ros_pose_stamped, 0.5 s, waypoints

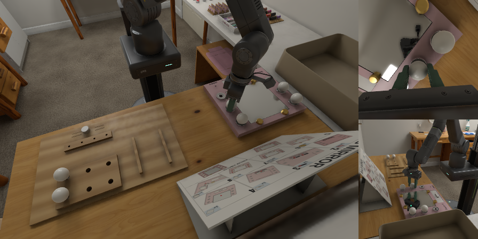R 526 193 59, 0 0 -100, 69 -73 0, 38. Base. Camera 858 -136 553, -56 19 -81, 36 93 -3
pose: {position: {x: 0.5259, y: 0.1929, z: 0.0586}, orientation: {x: 0.930, y: 0.369, z: -0.001, w: 0.002}}
gripper: {position: 0.0382}
base: {forward: 0.0000, left: 0.0000, turn_left: 0.000}

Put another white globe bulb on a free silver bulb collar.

pose: {position: {x: 0.5255, y: 0.1936, z: 0.0674}, orientation: {x: 0.932, y: 0.362, z: -0.002, w: 0.002}}
gripper: {position: 0.0482}
